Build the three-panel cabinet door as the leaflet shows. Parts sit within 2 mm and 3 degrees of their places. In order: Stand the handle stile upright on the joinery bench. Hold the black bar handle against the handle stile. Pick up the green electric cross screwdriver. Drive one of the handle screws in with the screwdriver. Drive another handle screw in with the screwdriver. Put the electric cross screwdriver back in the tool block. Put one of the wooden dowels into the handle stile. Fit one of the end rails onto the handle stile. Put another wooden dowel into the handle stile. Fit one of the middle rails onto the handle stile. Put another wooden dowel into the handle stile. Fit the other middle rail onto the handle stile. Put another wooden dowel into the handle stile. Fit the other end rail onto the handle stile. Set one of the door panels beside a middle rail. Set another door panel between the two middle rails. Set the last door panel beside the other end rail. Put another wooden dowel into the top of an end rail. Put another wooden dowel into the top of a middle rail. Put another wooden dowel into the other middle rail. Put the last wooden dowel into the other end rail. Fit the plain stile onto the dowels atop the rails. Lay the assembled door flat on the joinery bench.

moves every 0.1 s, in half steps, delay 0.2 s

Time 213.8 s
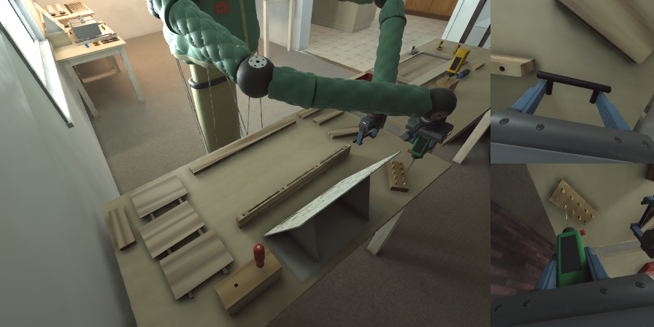C544 R645648411535590527440499580042e501581419 L625685465500600500586500552086e649563569

hold
hold
hold
hold
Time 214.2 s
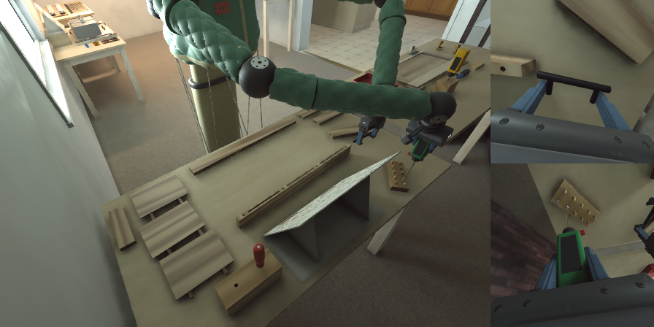C544 R645650410535590527440500580042e503582421 L625685465500600500586500552086e649563569

hold
R494496500
R492494501
R494496500e511494507
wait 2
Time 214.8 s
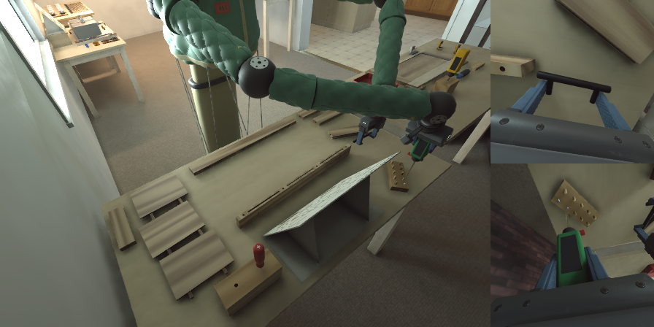C544 R645650410535590527440500580042e502582420 L625685465500600500586500552086e649563569

hold
R496500501
R494502502
R495506504
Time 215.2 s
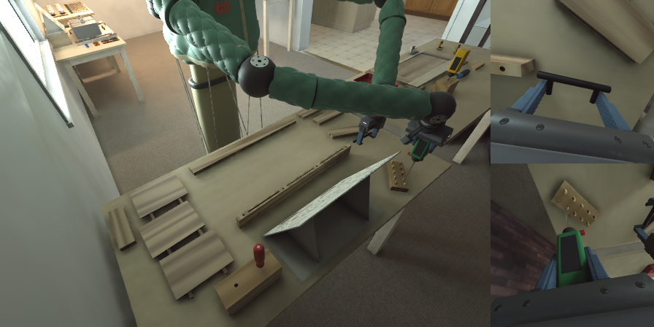C544 R645650410535590527440500580042e503581420 L625685465500600500586500552086e649563569

R497508503
R497508503
R496508501
hold
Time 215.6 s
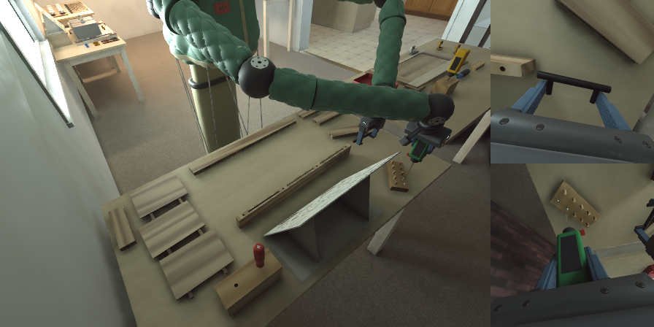C544 R645652410535590527440500580042e503582420 L625685465500600500586500552086e649563569

R496506500
hold
hold
hold
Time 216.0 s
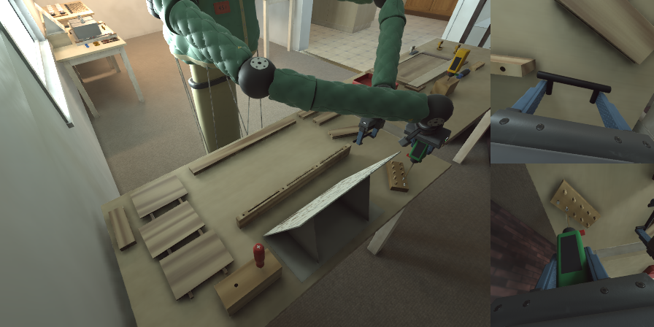C544 R645652410536590527440500580042e503583421 L625685465500600500586500552086e649563569

R496502501
R496500501
R497492503
R496486501
